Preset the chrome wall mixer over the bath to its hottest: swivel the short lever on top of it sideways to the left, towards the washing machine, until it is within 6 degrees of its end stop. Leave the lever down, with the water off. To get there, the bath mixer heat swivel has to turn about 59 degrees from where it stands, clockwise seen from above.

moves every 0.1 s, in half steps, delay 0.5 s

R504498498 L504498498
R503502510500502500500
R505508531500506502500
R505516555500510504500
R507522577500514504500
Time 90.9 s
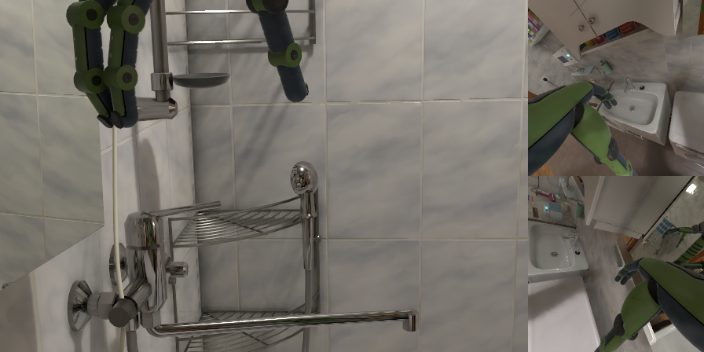C512 R492511360500600500422500437118t515472641i523610644m506610644e601478388 L556513262500600500578500563118t515527641i523390644m506390644e666472242

R507528595498516504500
R508532607498518504500 L502500500
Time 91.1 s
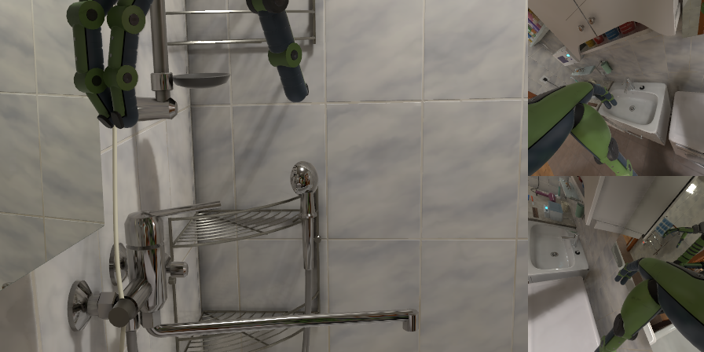C512 R492511360500600500422500437118t515472641i523610644m506610644e601478388 L556513262500600500578500563118t515527641i523390644m506390644e666472242

R509536615499520506500
R509538617499522506500
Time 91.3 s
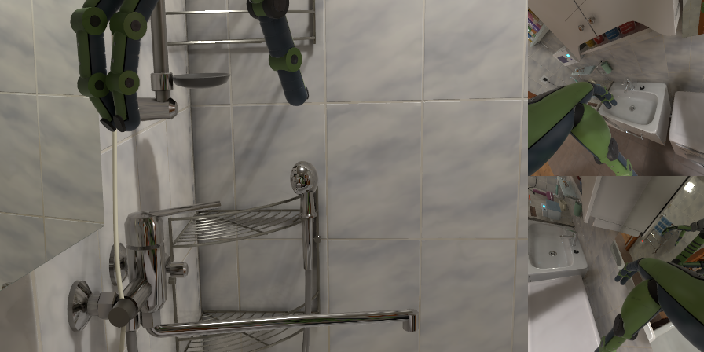C512 R492512365499600500420499440118t515472641i523610644m506610644e603478388 L556513262500600500578500563118t515527641i523390644m506390644e666472242

R509536617499522506500
R509536617499522506500
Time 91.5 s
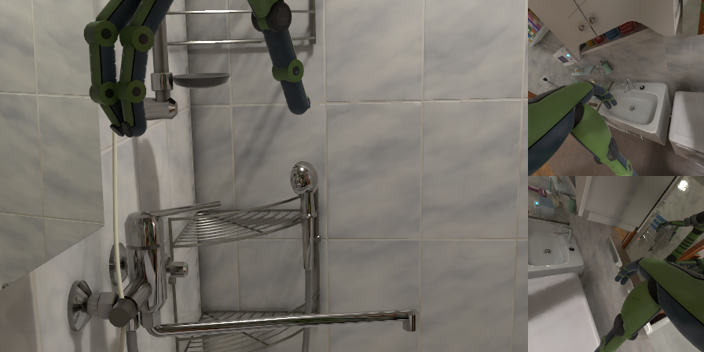C512 R493515373498600499417498444118t515472641i523610644m506610644e605479390 L556513262500600500578500563118t515527641i523390644m506390644e666472242

R509536617500520504500
R507536617499520506500
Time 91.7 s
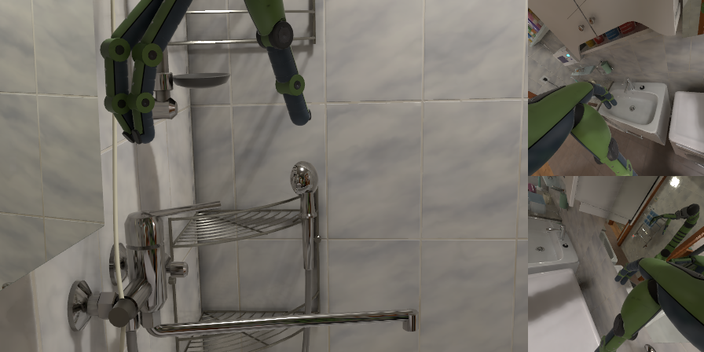C512 R493518384497600499414497449118t515472641i523610644m506610644e608479391 L556513262500600500578500563118t515527641i523390644m506390644e666472242

R507536617499520506500
R507536617499522506500
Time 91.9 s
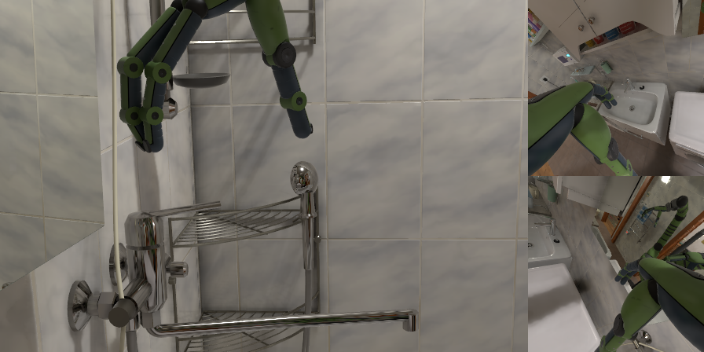C512 R493523398494600498410494457118t515472641i523610644m506610644e610480392 L556513262500600500578500563118t515527641i523390644m506390644e666472242

R509538617500522504500
R507538617500522504500
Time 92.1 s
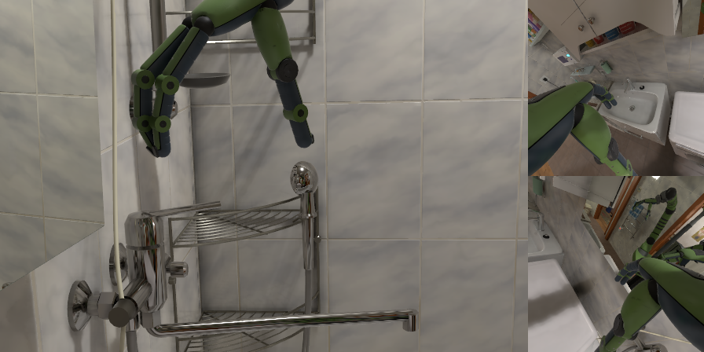C512 R494526406493600498408493461118t515472641i523610644m506610644e610480393 L556513262500600500578500563118t515527641i523390644m506390644e666472242

R507536617499520506500
R507536617501520506500
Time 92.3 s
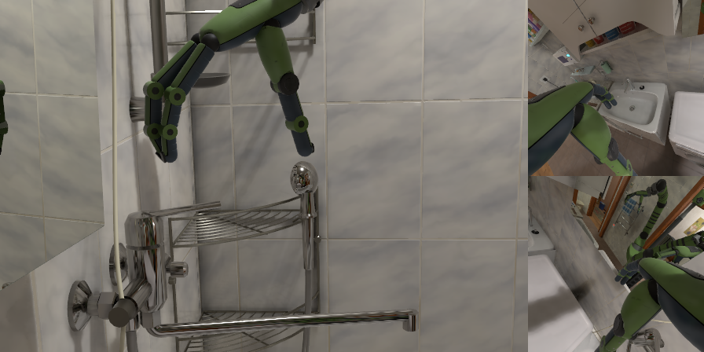C512 R494530420491600498405491469118t515472641i523610644m506610644e610481395 L556513262500600500578500563118t515527641i523390644m506390644e666472242

R509536615501520506500
R507536615499522506500
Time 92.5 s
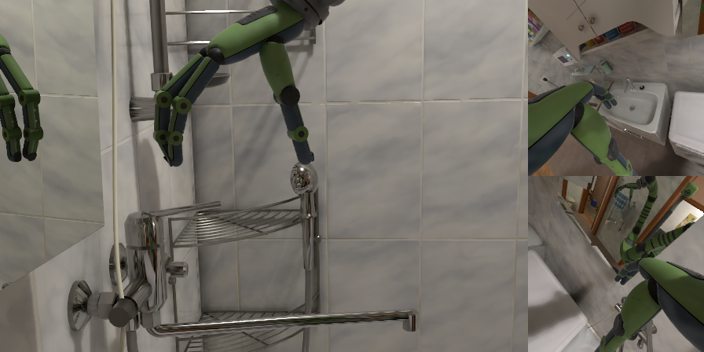C512 R494533428490599498404490474118t515472641i523610644m506610644e608482396 L556513262500600500578500563118t515527641i523390644m506390644e666472242

R508534609499520506500
R507532601500518504500
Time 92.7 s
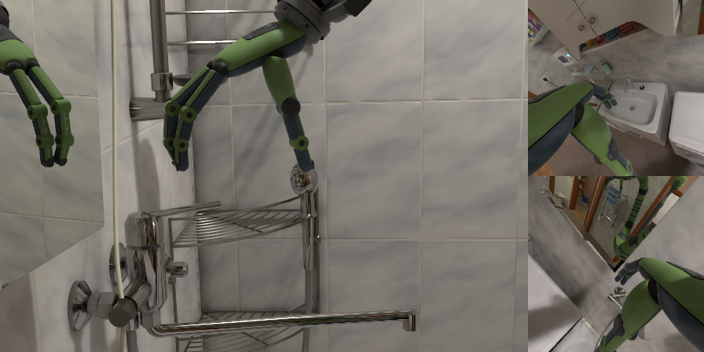C512 R495536439488599498403488481118t515472641i523610644m506610644e606483398 L556513262500600500578500563118t515527641i523390644m506390644e666472242

R506526583502516504500
R504520565502512504500
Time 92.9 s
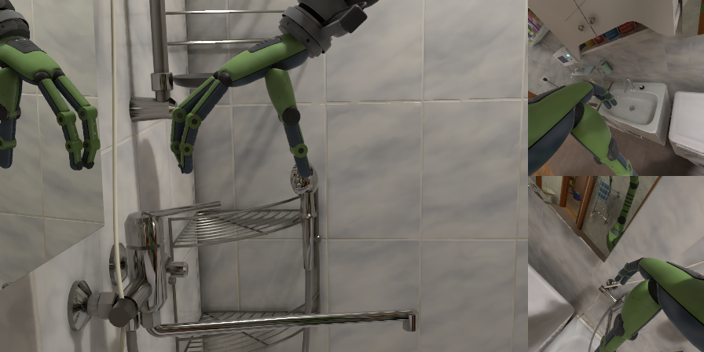C512 R495540450487599499402487487118t515472641i523610644m506610644e603485401 L556513262500600500578500563118t515527641i523390644m506390644e666472242

R504512539502508502500
R502504518
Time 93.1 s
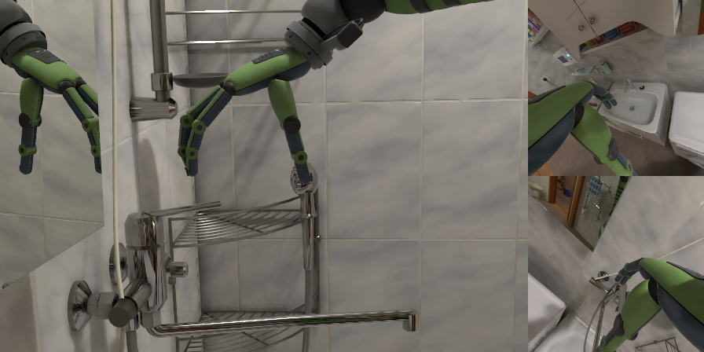C512 R495544461485599499401485494118t515472641i523610644m506610644e602488406 L556513262500600500578500563118t515527641i523390644m506390644e666472242

hold
hold
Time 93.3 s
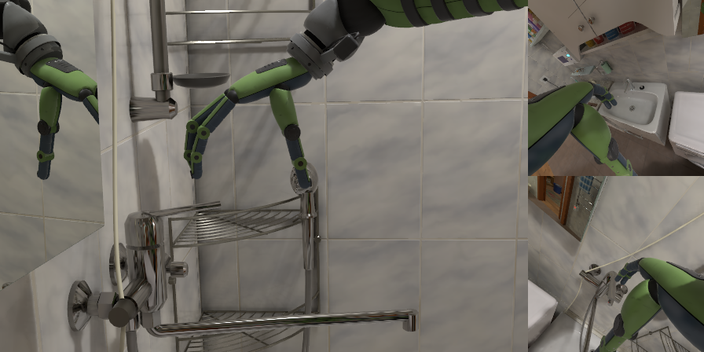C512 R496546469484599499401484499118t515472641i523610644m506610644e601491410 L556513262500600500578500563118t515527641i523390644m506390644e666472242

hold
L502498498
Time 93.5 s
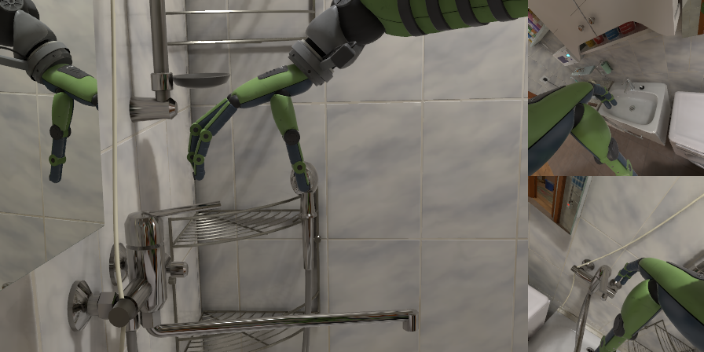C512 R496548474483599500402483502118t515472641i523610644m506610644e600493413 L556513262500600500578500563118t515527641i523390644m506390644e666472242

hold
R504496496
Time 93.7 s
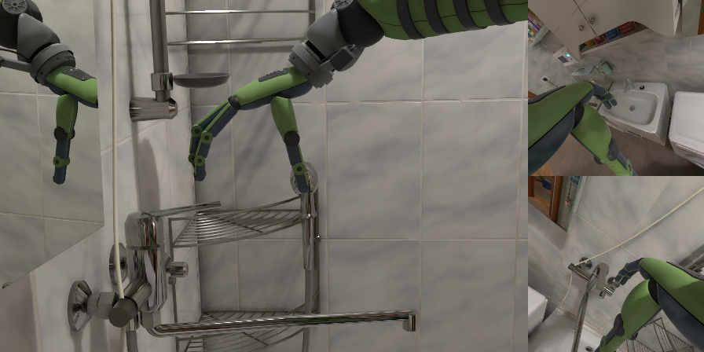C512 R496548475483599500402483502118t515472641i523610644m506610644e600494413 L556513262500600500578500563118t515527641i523390644m506390644e666472242

hold
R504496496
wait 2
R500512502
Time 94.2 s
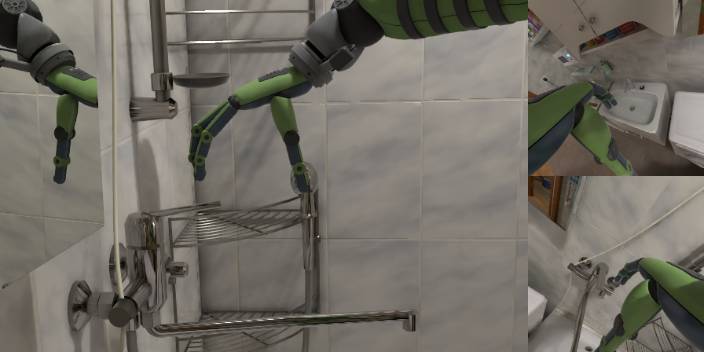C512 R496548475483599501402483502118t515472641i523610644m506610644e600494413 L556513262500600500578500563118t515527641i523390644m506390644e666472242

R498530504
R497544506
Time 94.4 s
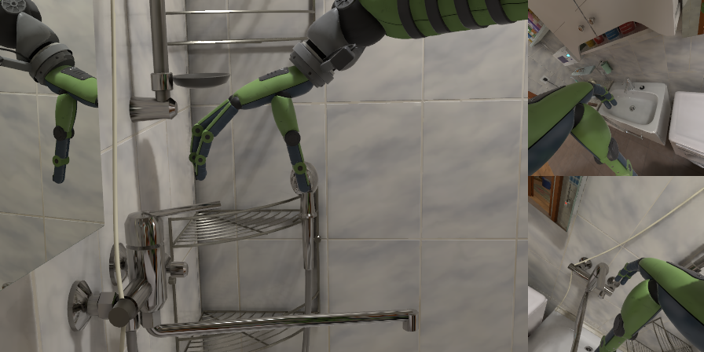C512 R496548475483599501402483502118t515472641i523610644m506610644e600493413 L556513262500600500578500563118t515527641i523390644m506390644e666472242

R500548502
R501542492
R504534482
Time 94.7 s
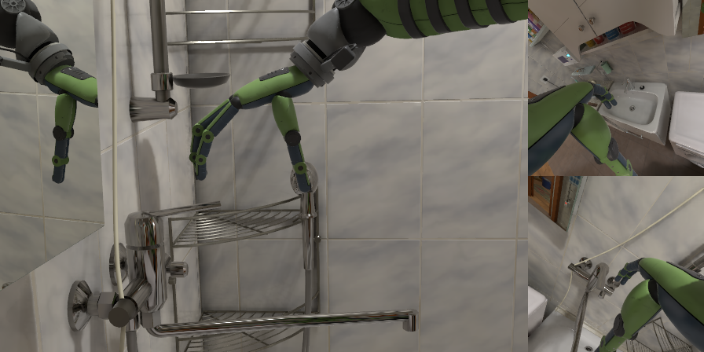C512 R496548475483599501402483502118t515472641i523610644m506610644e600494413 L556513262500600500578500563118t515527641i523390644m506390644e666472242

R507520469500502500500
R510508461500504500500
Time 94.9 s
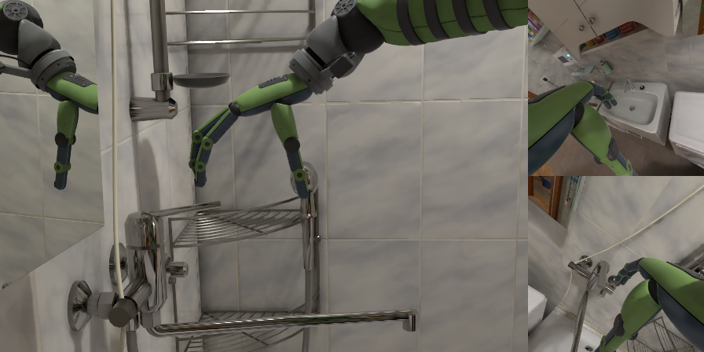C512 R496553476483599501401483502118t515472641i523610644m506610644e601495415 L556513262500600500578500563118t515527641i523390644m506390644e666472242

R511498451500508500500
R509496447500512500500
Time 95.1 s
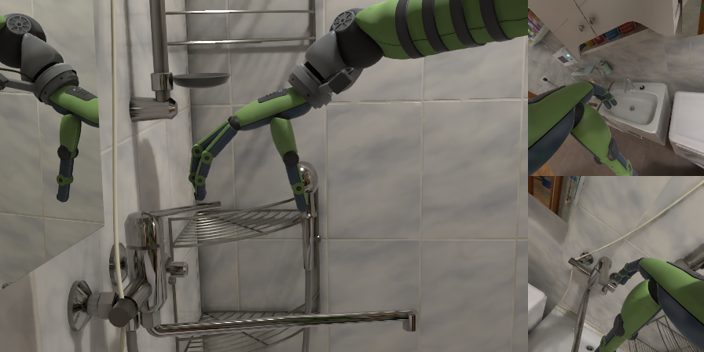C512 R495557475483599500401483502118t515472641i523610644m506610644e601496416 L556513262500600500578500563118t515527641i523390644m506390644e666472242

R505496442500514500500
R501498442500516500500
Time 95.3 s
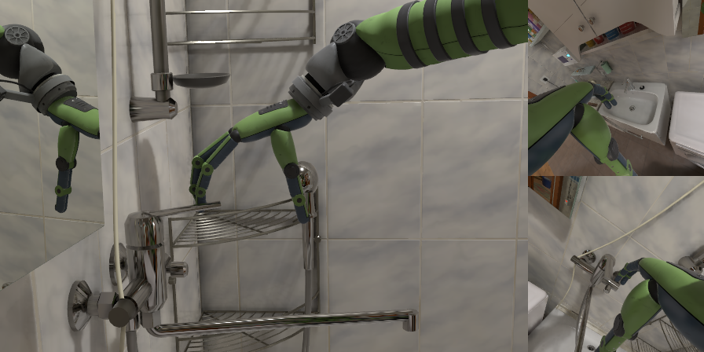C512 R496560473483599500402483502118t515472641i523610644m506610644e602495415 L556513262500600500578500563118t515527641i523390644m506390644e666472242

R497498443500516500500i502500500e493462443
R493498443500516500500e491466445
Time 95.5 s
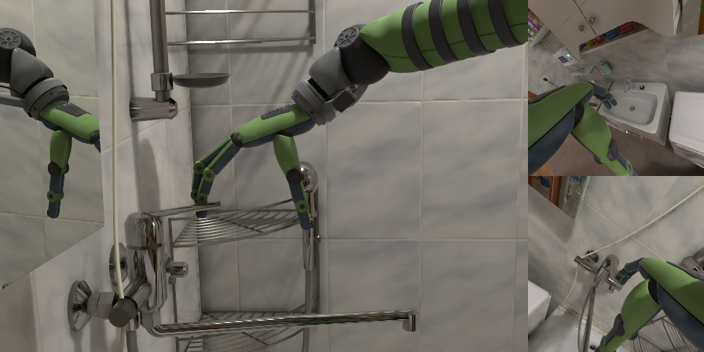C512 R497560469483599501402483505118t515472641i522611644m506610644e604492412 L556513262500600500578500563118t515527641i523390644m506390644e666472242

R487498447500514500500e489472451
R485498448500512500500e488478457
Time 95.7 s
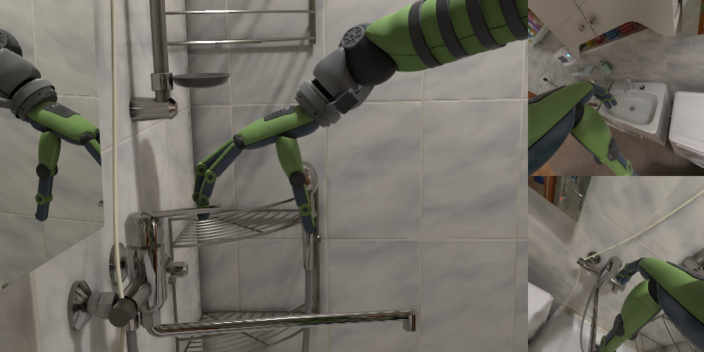C512 R497560464483599502402483510118t515472641i522610644m506610644e605488407 L556513262500600500578500563118t515527641i523390644m506390644e666472242

R484498456500510500500
R485498464500508500500i502500500
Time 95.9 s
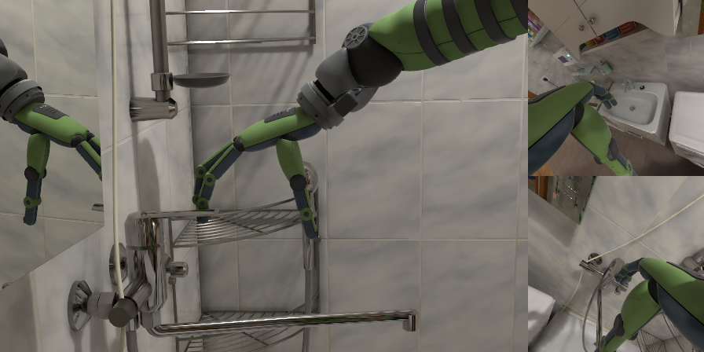C512 R497560459483599503403483515118t515472641i522611644m506610644e605485401 L556513262500600500578500563118t515527641i523390644m506390644e666472242

R488498477500506500500
R492498483500504500500
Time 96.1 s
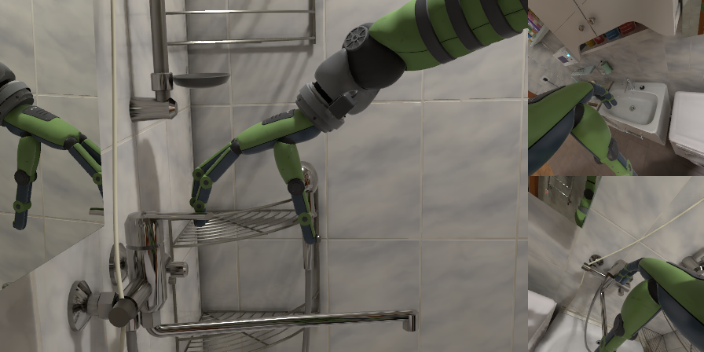C512 R496560455483599504404483520118t515472641i523610644m506610644e604482396 L556513262500600500578500563118t515527641i523390644m506390644e666472242

hold
hold
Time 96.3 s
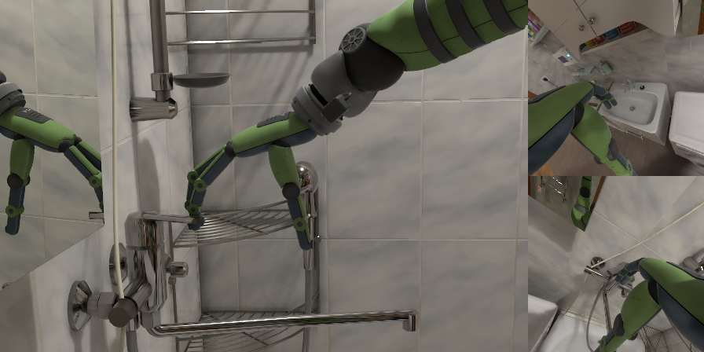C512 R494560451483599504404483524118t515472641i523610644m506610644e602480393 L556513262500600500578500563118t515527641i523390644m506390644e666472242

Ri503503500
hold
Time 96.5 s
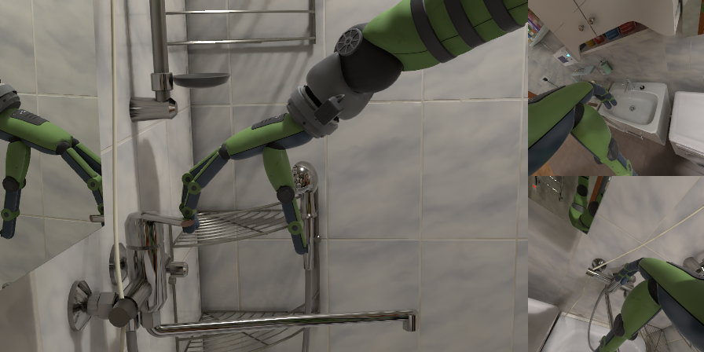C512 R493560448483598505405483527118t515472641i523609644m506610644e601479391 L556513262500600500578500563118t515527641i523390644m506390644e666472242

Ri504503499
R499500494i504503499
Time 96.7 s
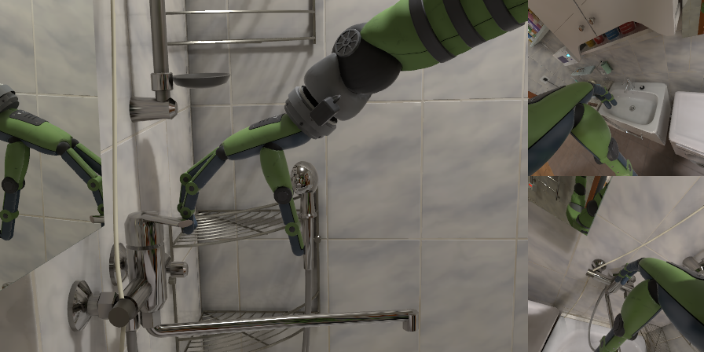C512 R493560448483598505406482528118t515472641i522608644m506610644e601479390 L556513262500600500578500563118t515527641i523390644m506390644e666472242

R502500496i504504499
R508498497
R520496498i504504499
R534492497
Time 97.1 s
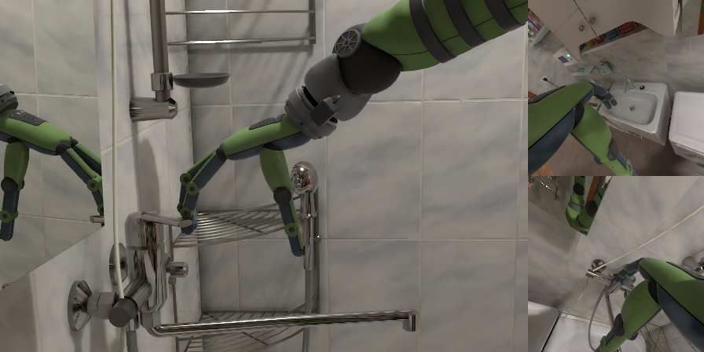C512 R493560448483598505406482529118t515472641i522609644m506610644e601479390 L556513262500600500578500563118t515527641i523390644m506390644e666472242

R555480491
R572468487i499499500
R584452478i497498500
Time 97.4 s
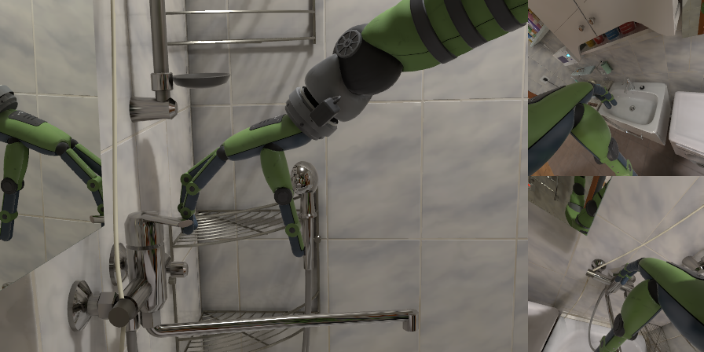C512 R493560448483598505406482528118t515472641i523610644m506610644e602479390 L556513262500600500578500563118t515527641i523390644m506390644e666472242

R589446474500500500500
R579450475
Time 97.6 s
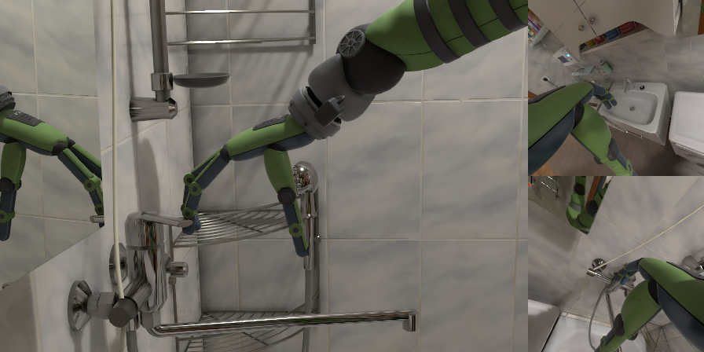C512 R495560448483598505405483528118t515472641i526613643m506610644e604479390 L556513262500600500578500563118t515527641i523390644m506390644e666472242

R560460481
R533476487
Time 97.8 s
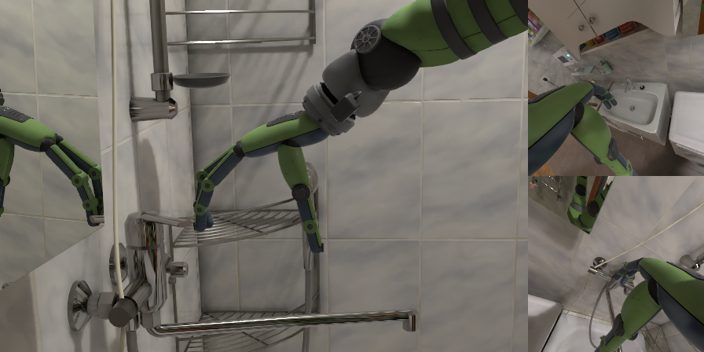C512 R502557447483598505405483527118t515472641i526613643m506610644e611478388 L556513262500600500578500563118t515527641i523390644m506390644e666472242

R515488493
hold
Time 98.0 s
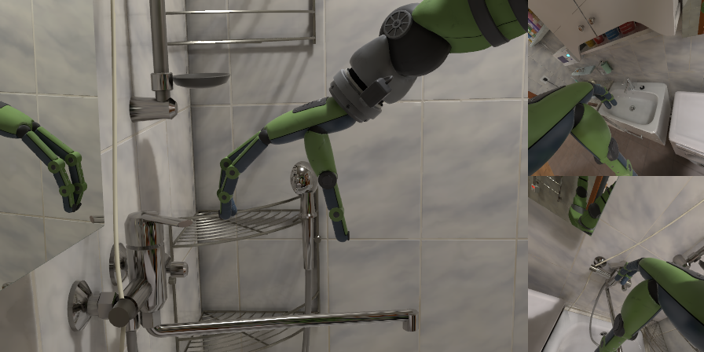C512 R510553444483598505405482527118t515472641i524611643m506610644e619478385 L556513262500600500578500563118t515527641i523390644m506390644e666472242

hold
hold
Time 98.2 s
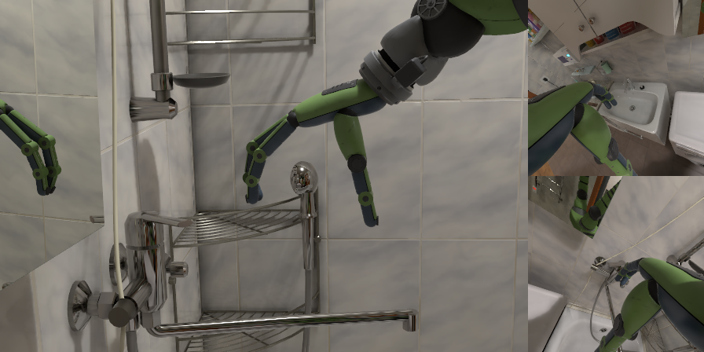C512 R516549443483598505406482527118t515472641i523611643m506610644e625478382 L556513262500600500578500563118t515527641i523390644m506390644e666472242

hold
hold
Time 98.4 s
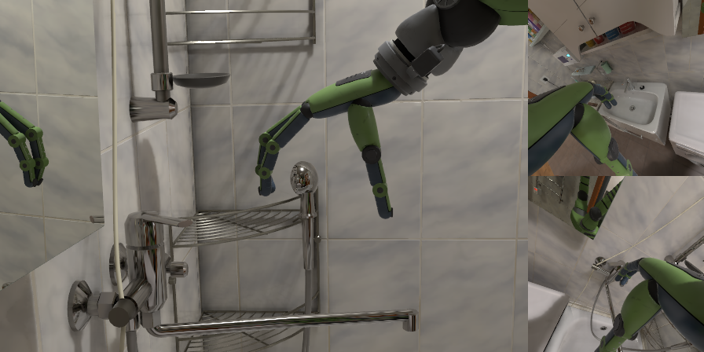C512 R518547442483598505405483527118t515472641i523611643m506610644e627478381 L556513262500600500578500563118t515527641i523390644m506390644e666472242

hold
hold
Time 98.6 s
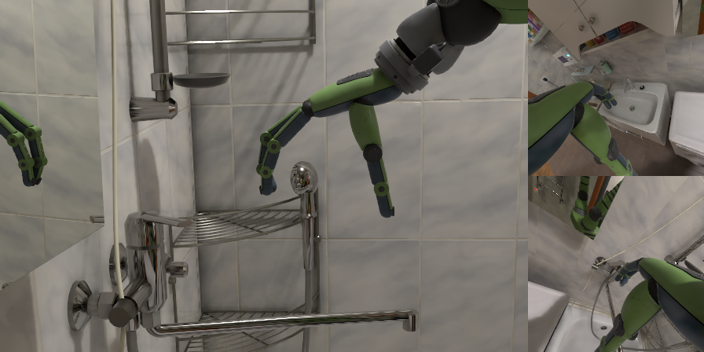C512 R517547442483598505405483527118t515472641i523611643m506610644e627478381 L556513262500600500578500563118t515527641i523390644m506390644e666472242

hold
hold
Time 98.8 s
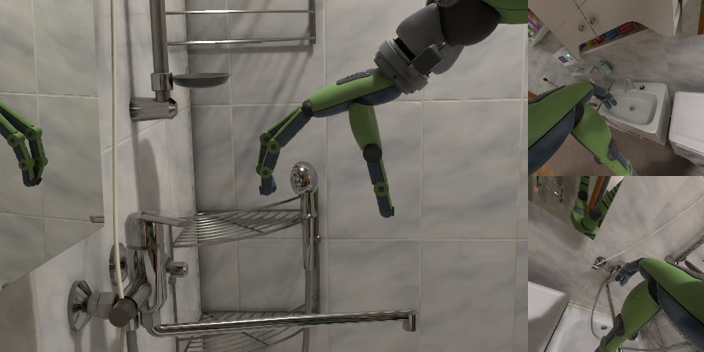C512 R517547442483598505405483527118t515472641i523611643m506610644e627478381 L556513262500600500578500563118t515527641i523390644m506390644e666472242

hold
hold
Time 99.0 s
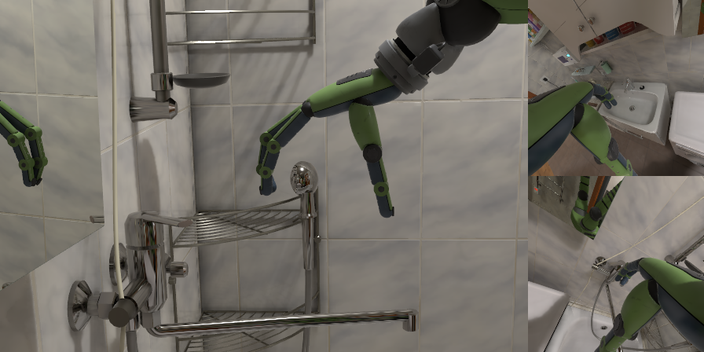C512 R517547442483599505405483527118t515472641i523611643m506610644e627478381 L556513262500600500578500563118t515527641i523390644m506390644e666472242

hold
hold
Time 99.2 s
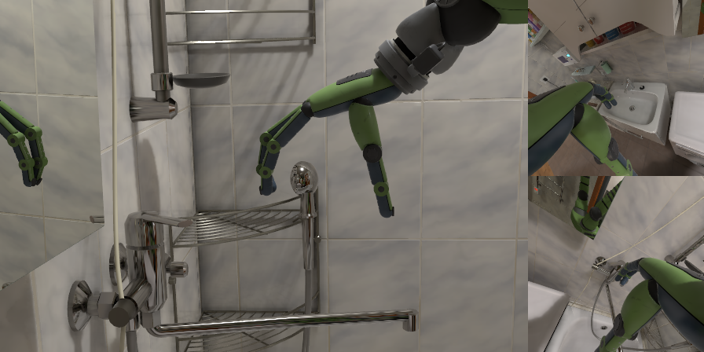C512 R517547442483599505405483527118t515472641i523611643m506610644e627478381 L556513262500600500578500563118t515527641i523390644m506390644e666472242

done
